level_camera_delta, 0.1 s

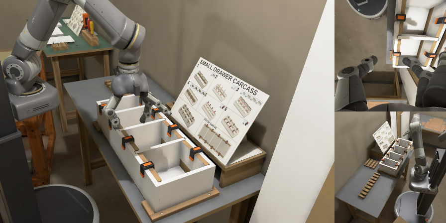R -97 523 837, 1 100 0, 88 -1 48, 69, tips 0 -47 176, 30 124 158, 0 45 178, -30 125 157. Base. Camera 835, 2 50 87, 100 -5 0

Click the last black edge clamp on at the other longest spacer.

done
